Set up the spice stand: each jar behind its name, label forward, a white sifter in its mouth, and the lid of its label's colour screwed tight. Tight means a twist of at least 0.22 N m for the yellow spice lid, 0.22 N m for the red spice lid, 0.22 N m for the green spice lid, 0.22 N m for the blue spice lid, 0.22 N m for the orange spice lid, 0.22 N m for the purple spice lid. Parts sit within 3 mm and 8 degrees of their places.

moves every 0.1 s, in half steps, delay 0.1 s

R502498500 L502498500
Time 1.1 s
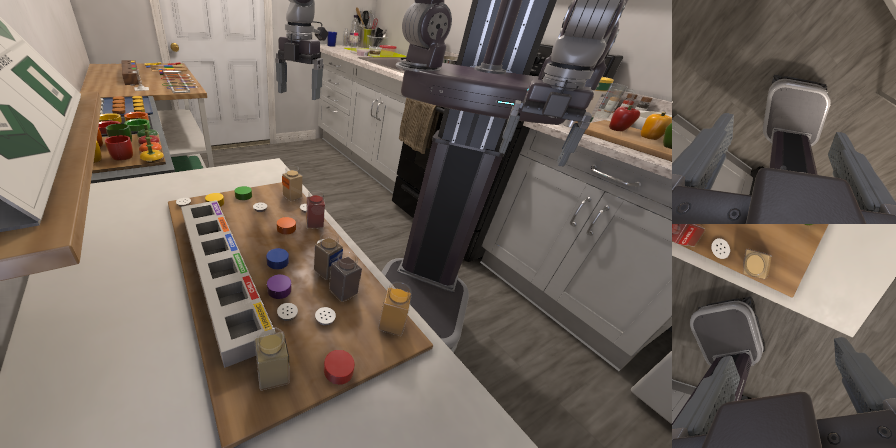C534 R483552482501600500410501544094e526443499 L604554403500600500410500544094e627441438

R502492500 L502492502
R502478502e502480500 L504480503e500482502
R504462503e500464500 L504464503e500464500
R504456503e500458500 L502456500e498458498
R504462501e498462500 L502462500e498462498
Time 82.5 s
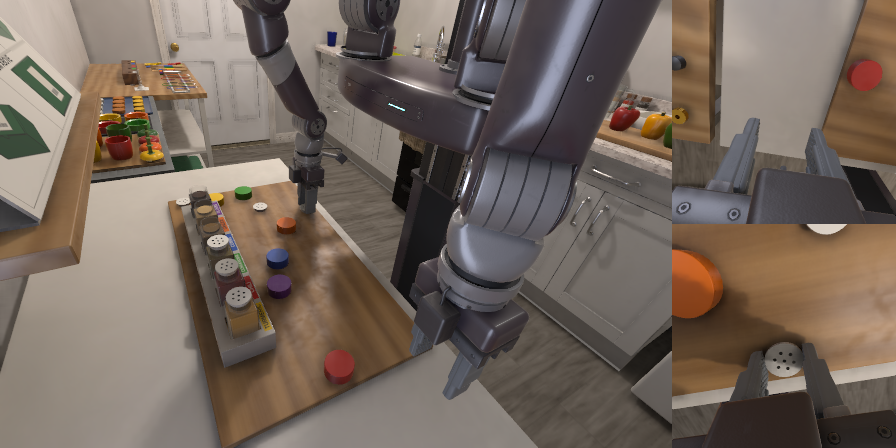C534 R493615442500600501453499588036e471493425 L539582306500600500453500588047e543456321

R500490502
R498478500
R488450484500498500500
R473422466500496500500
R454406441500496500500
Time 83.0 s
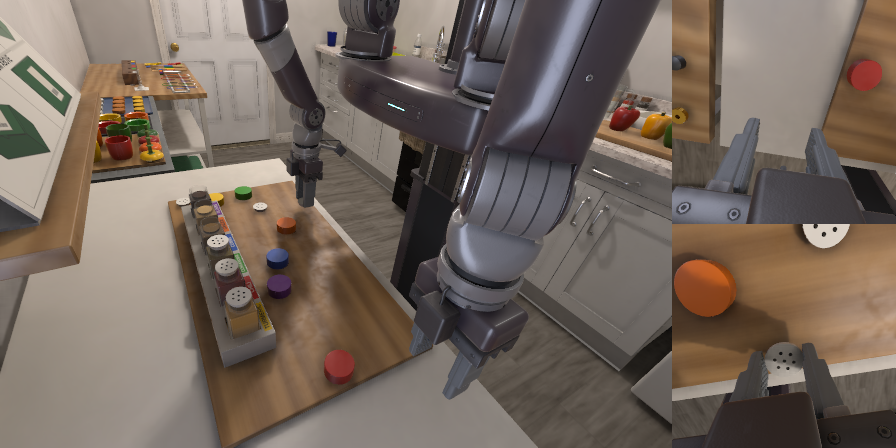C534 R490604439500600501451499587036e472481424 L539582306500600500453500588047e543456321

R438400423500496500500
R428404411498496498500
R426416407498496498500e519414497 Le500502500
R424444406e508454485
R424472406e497492477
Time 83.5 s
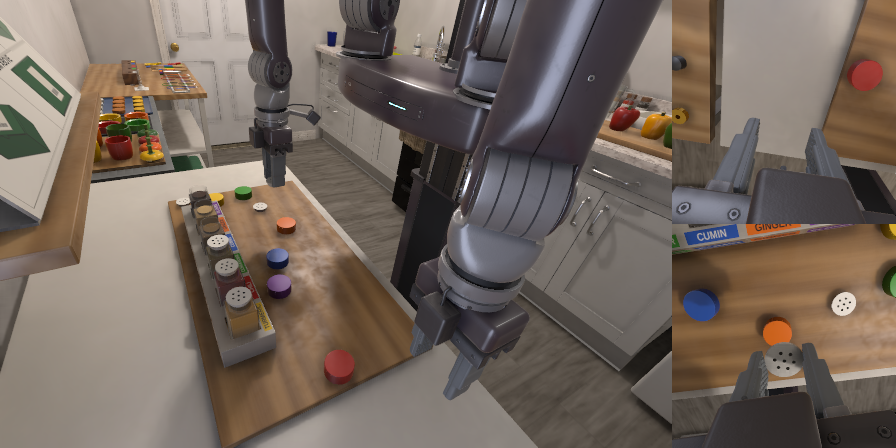C534 R471582415500600501449500586036e478456422 L539582306500600500453500588047e543456321

R424490406500502500500e490516474
R426494409498504502500e488526474
R431496415498504502500
R440496425498506502500
R459498450
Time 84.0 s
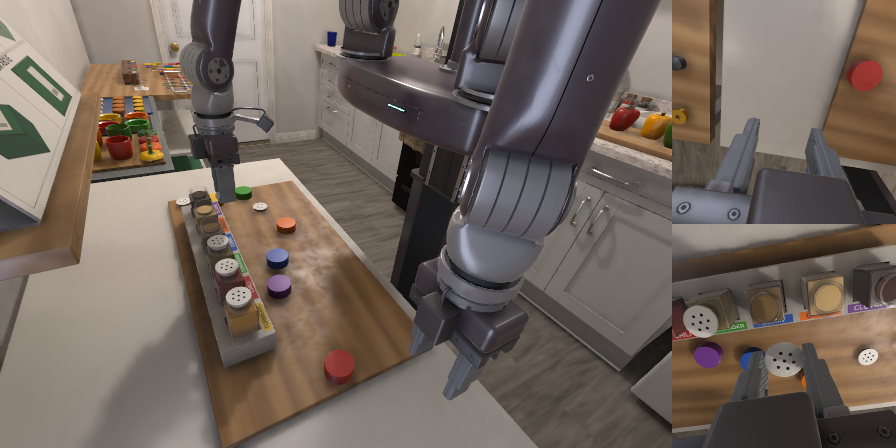C534 R452581391501600501452499588036e475462415 L539582306500600500453500588047e544456321

R478498473
R491498491
hold
hold
hold
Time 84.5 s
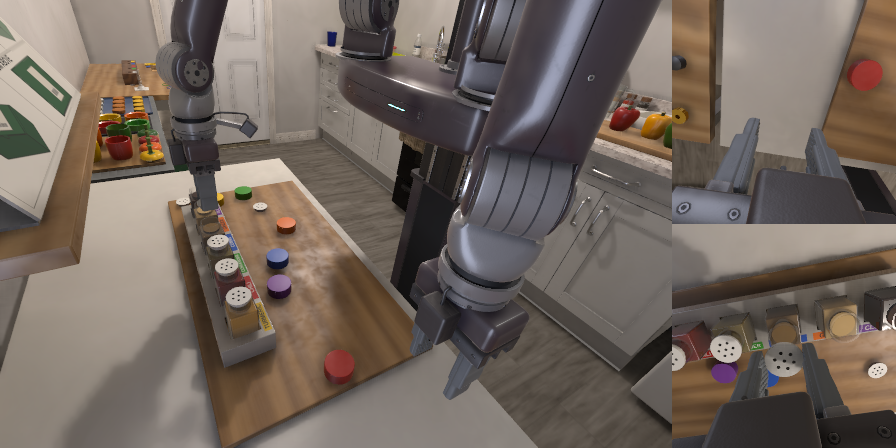C534 R449581387500600500452500588036e474464414 L539582306500600500453500588047e544456321

R498516502500502500500
R498536502
R500544502
R500540502
R500526502
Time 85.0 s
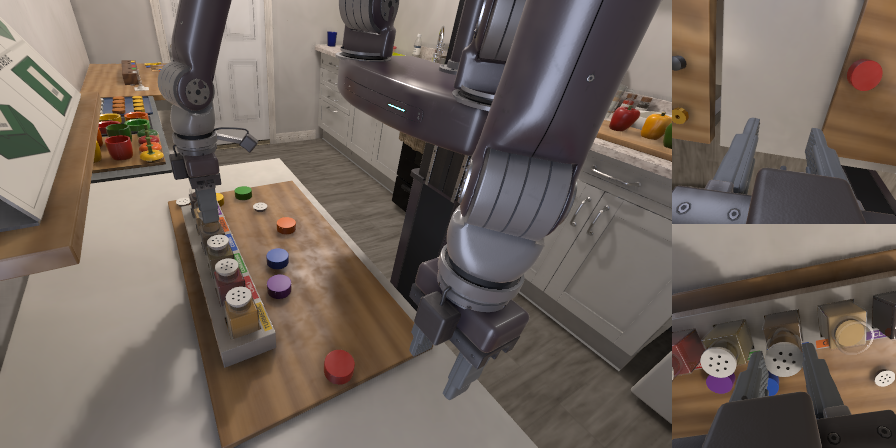C534 R449590387500600501453500588036e472472412 L539582306500600500453500588047e544456321

R502512502
hold
hold
hold
R500498502500500500511
hold
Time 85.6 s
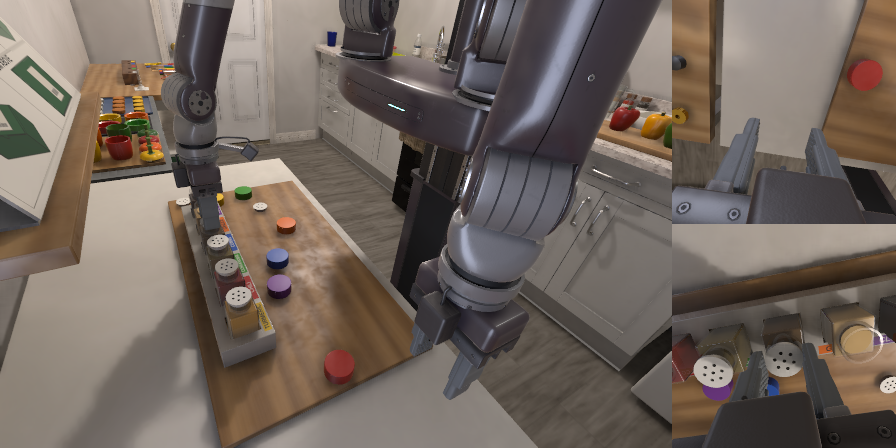C534 R449592387500600500453500588036e472473412 L539582306500600500453500588047e544456321

hold
hold
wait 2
R501486506500500500506
R502474512500498500500
R511476540500492500500
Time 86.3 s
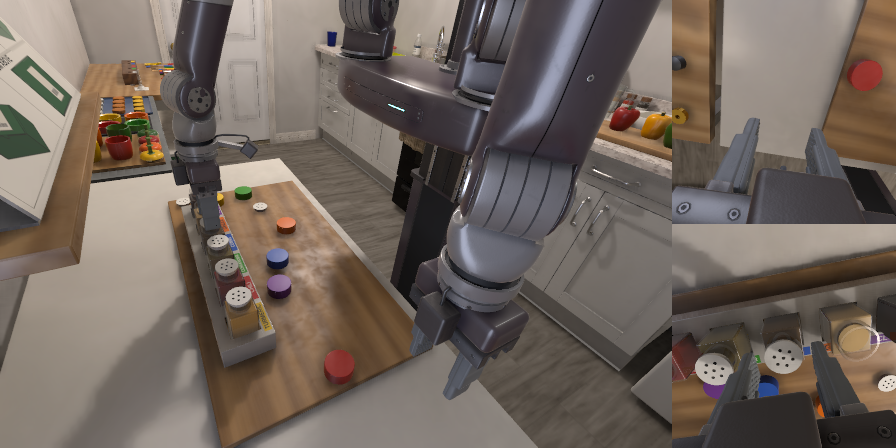C534 R449589387500600501453500588053e472470413 L539582306500600500453500588047e544456321

R518486571500486500500
R526496601500482500500
R529504621500484500500
R530522631
R532544632502502498500
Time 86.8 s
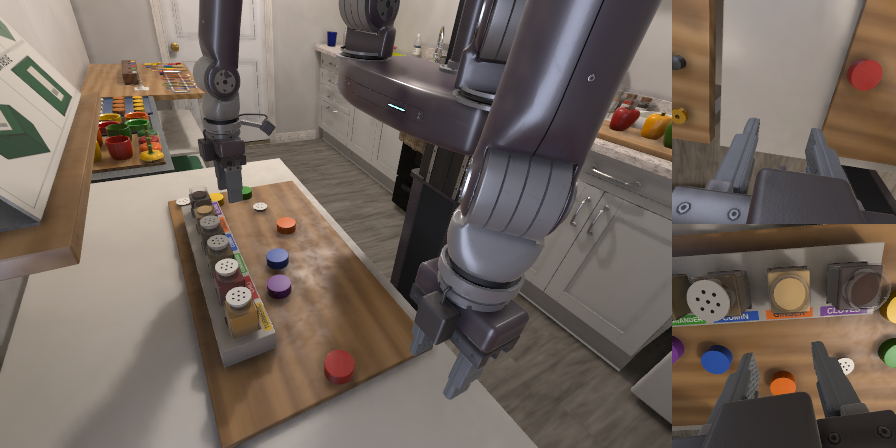C534 R455589414500600500442500582053e468464425 L539582306500600500453500588047e544456321

R532570628502512498500e446554553
R530584617500518500500
R520568584500516500500
R513540548502512502500
R507516521502506502500
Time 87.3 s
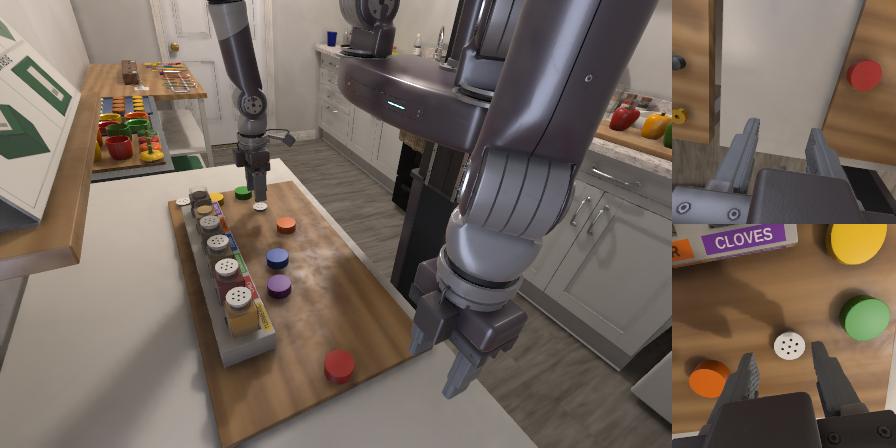C534 R461607440500600500453500588053e457479438 L538582306500600500453500588047e543456321

hold
hold
hold
R500514500
R502530500
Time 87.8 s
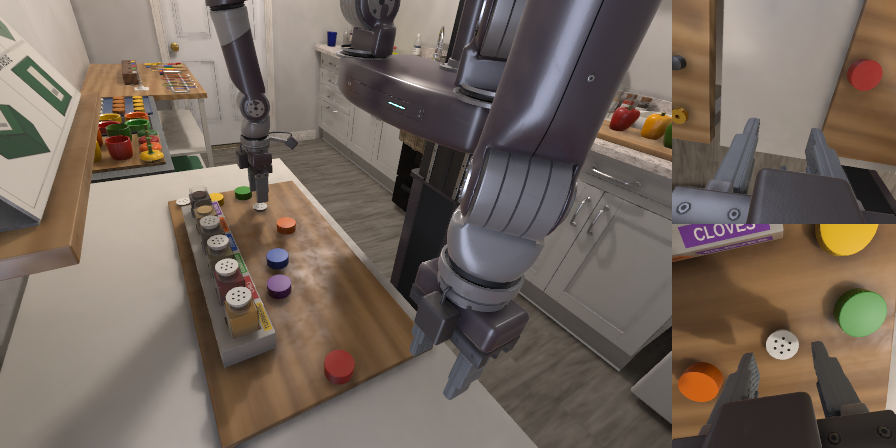C534 R462608440500600501453500588053e457481438 L539582306500600500453500588047e543456321

R504536501
R502532500
R500520500
R500510500
hold
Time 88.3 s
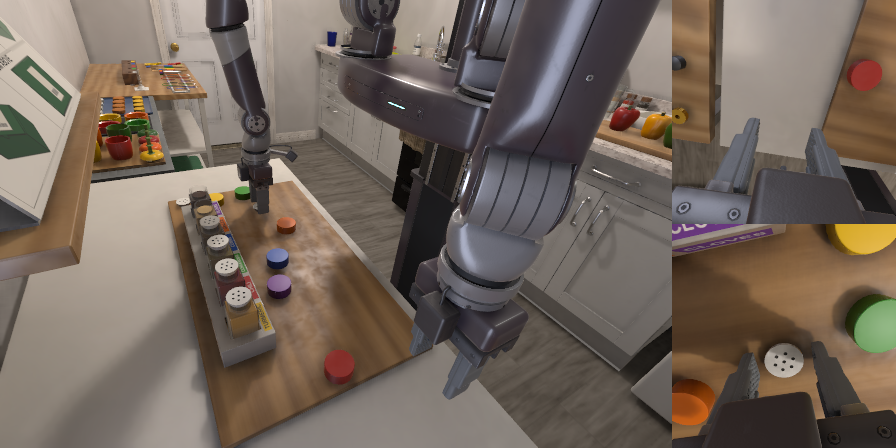C534 R462615440500600501453500588053e456488437 L539582306500600500453500588047e543456321

hold
R502498502500500500479
hold
hold
hold
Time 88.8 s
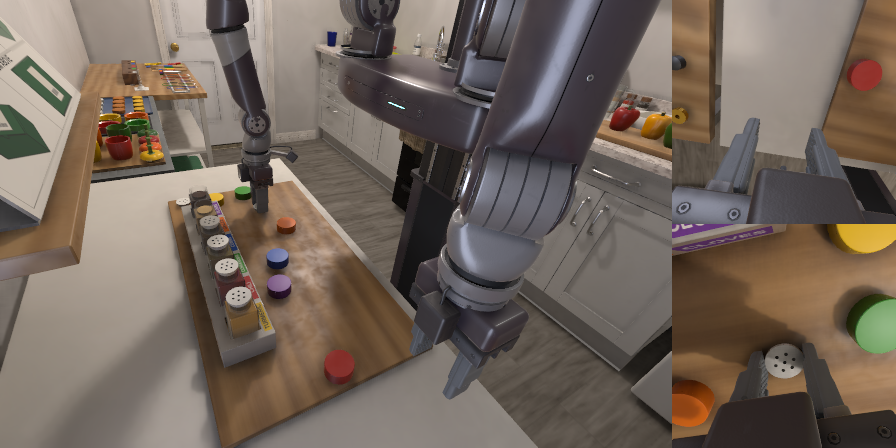C534 R462615440500600501453500588036e456488437 L539582306500600500453500588047e543456321

hold
R500498502500500500495
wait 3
R502492502
R500478498
R492452485498496500500
R481426465500492500500
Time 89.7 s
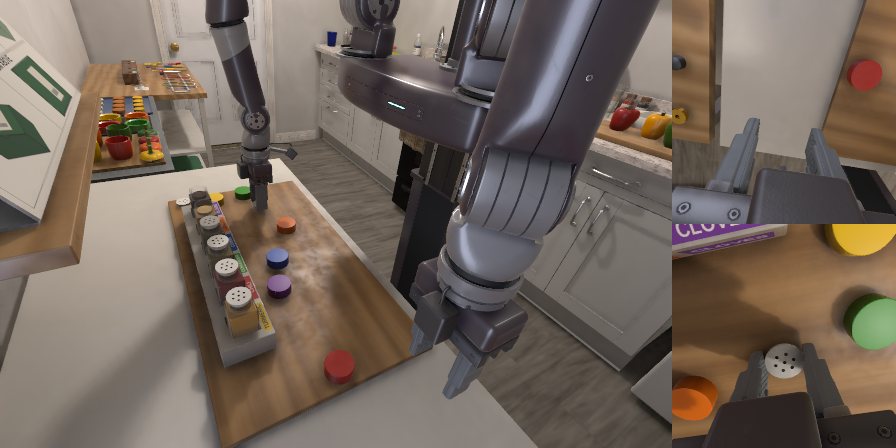C534 R460608437500600500451500587036e457483437 L538582306500600500453500588047e543456321

R466408439500490500500
R454402415500490498500
R445404403
R441414403500502500500
R446442408498508500500
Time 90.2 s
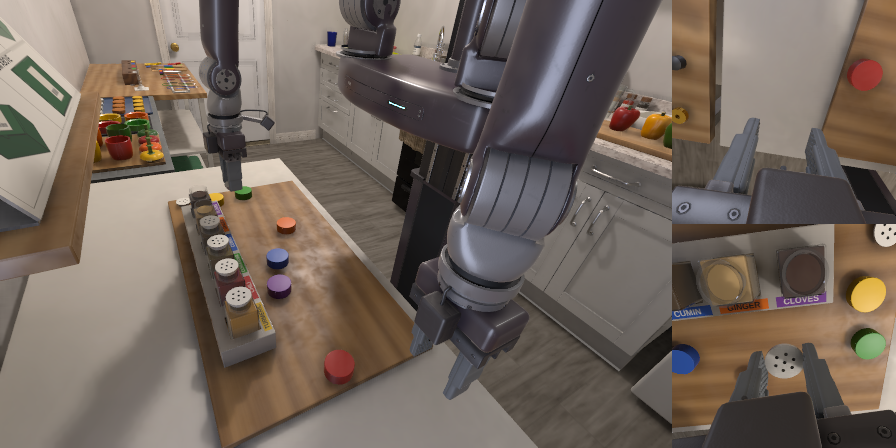C534 R448586416500600501447499585036e466462428 L539582306500600500453500588047e543456321

R451468416498510500500
R467488445500508500500
R484496471498506500500
R495498491
hold
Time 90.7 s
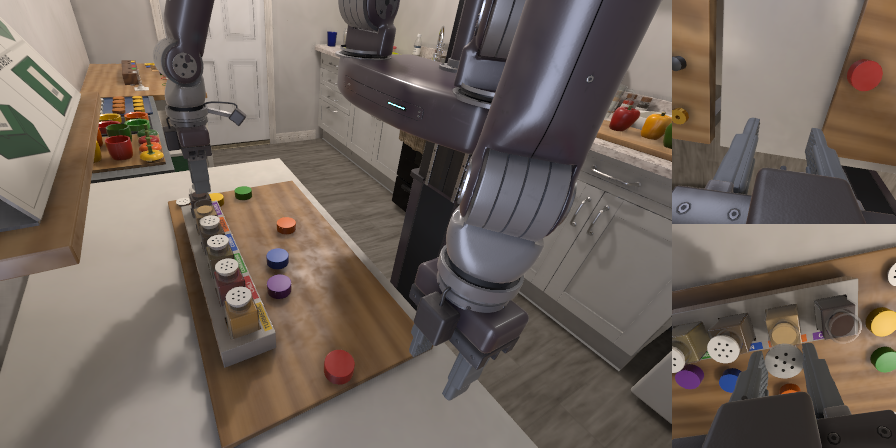C534 R440582402501600500453500588036e467463423 L539582306500600500453500588047e543456321

hold
hold
R498516502
R498534502
R499544504
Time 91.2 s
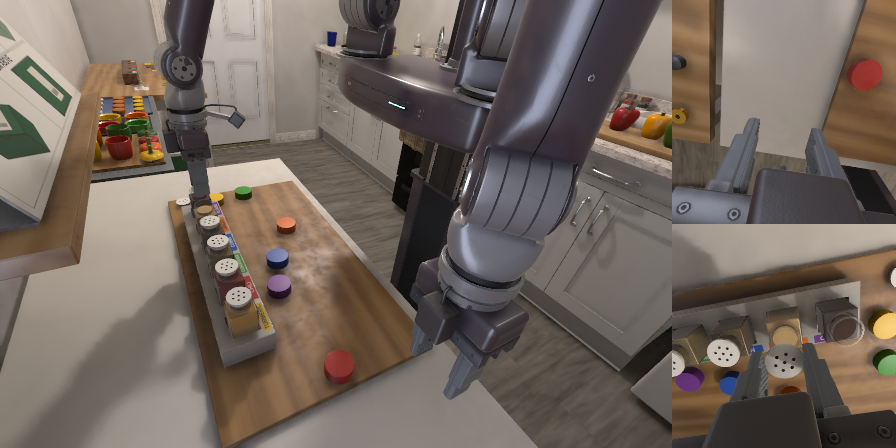C534 R440585402501600500453500588036e465466422 L539582306500600500453500588047e543456321

R499540504
R502526502
R502512502
hold
hold
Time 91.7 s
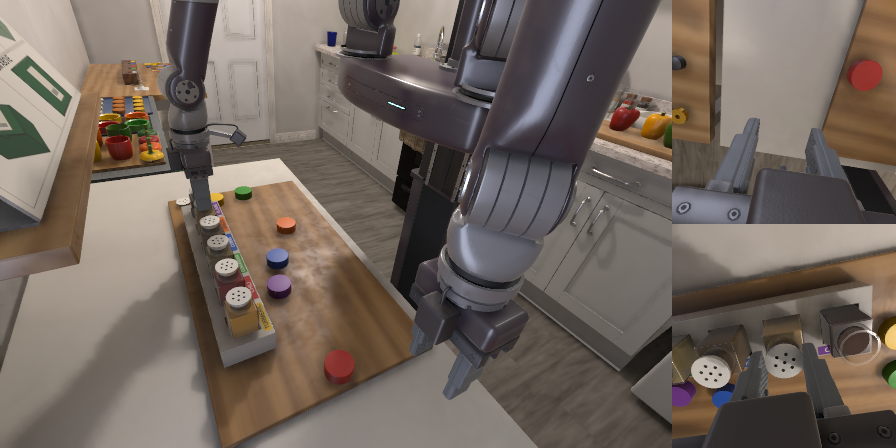C534 R440592402501600500453500588036e464471421 L539582306500600500453500588047e543456321

hold
R500500502500500500511
hold
hold
hold
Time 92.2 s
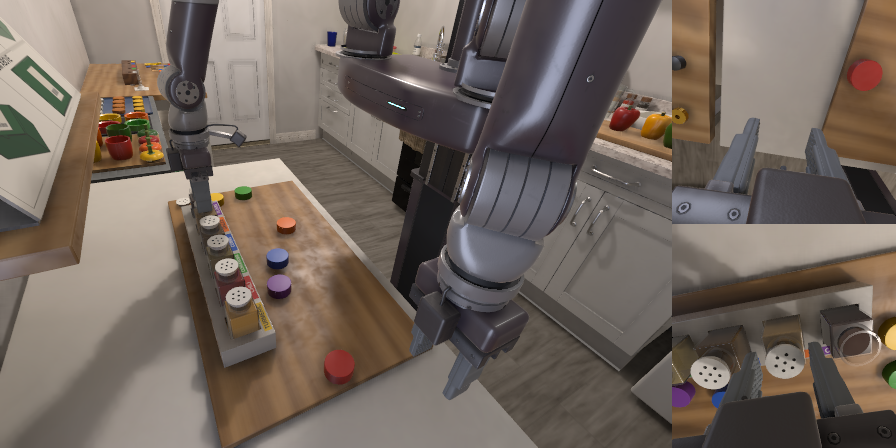C534 R440592402501600500453500588047e464471421 L539582306500600500453500588047e543456321

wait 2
R501486504500500500506
R497476508
R484476524
R469484544
R450492568500502500500
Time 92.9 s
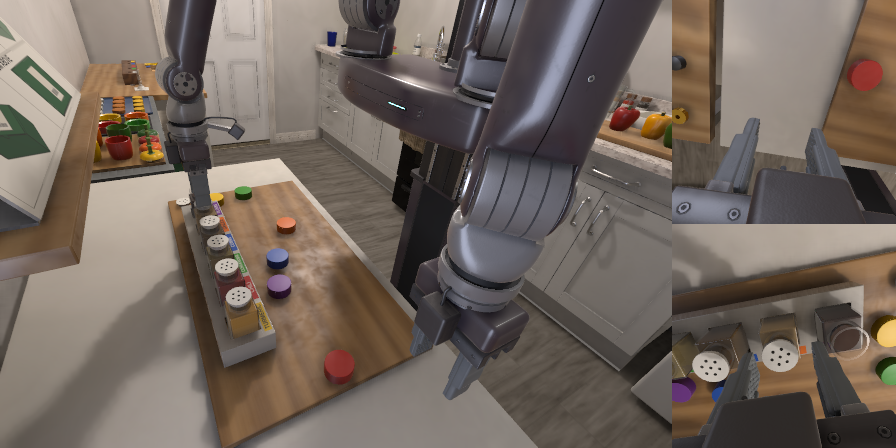C534 R437588406500600500453500588053e462468425 L539582306500600500453500588047e543456321

R435498588
R430502595
R430508597
R432528593
R437554586502498502500
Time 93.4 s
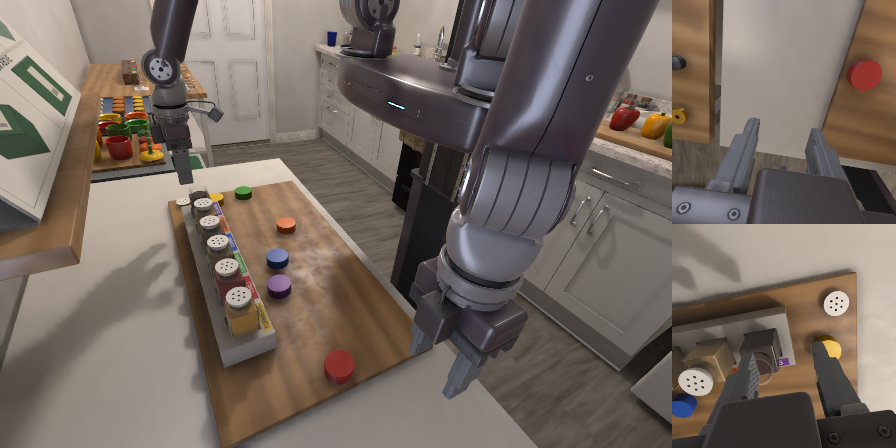C534 R420589429501600500454501589053e451473443 L539582306500600500453500588047e543456321

R455572562
R475574537
R490554517
R497530506
R502512502
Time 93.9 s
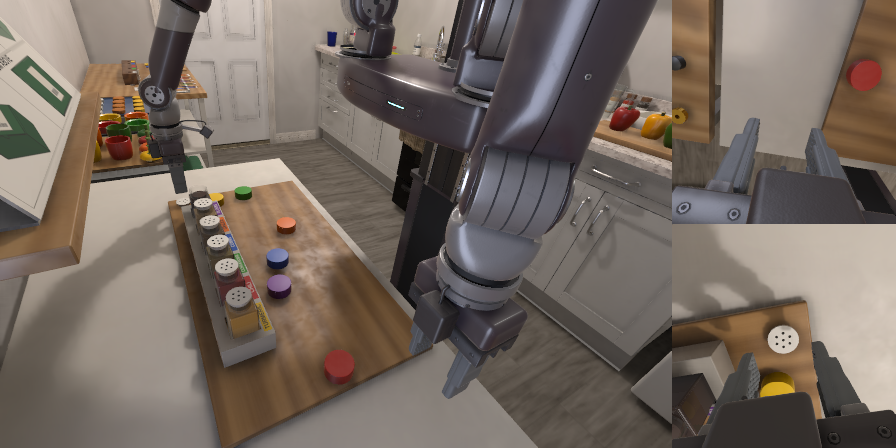C534 R411606440501600500453500588053e446489448 L538582306500600500453500588047e543456321

R502502500
hold
hold
R502516500
R502530498
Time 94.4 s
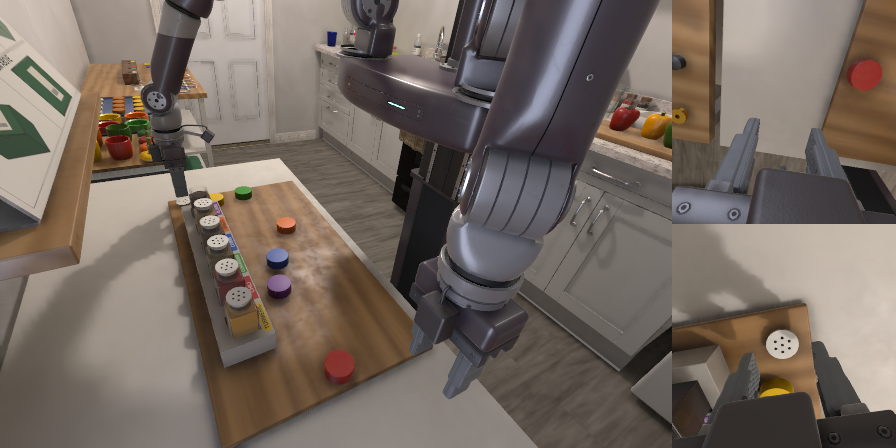C534 R411607440500600500453500588053e446491448 L539582306500600500453500588047e543456321

R502536498
R502534500
R502524500
R500510500
R500502502
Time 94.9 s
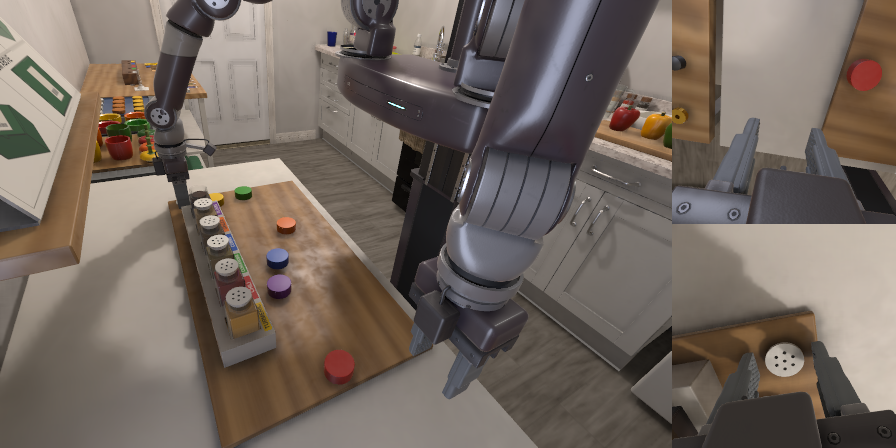C534 R411616439501600500453500588053e446498448 L538582306500600500453500588047e543456321

hold
R502498502500500500479
hold
hold
hold
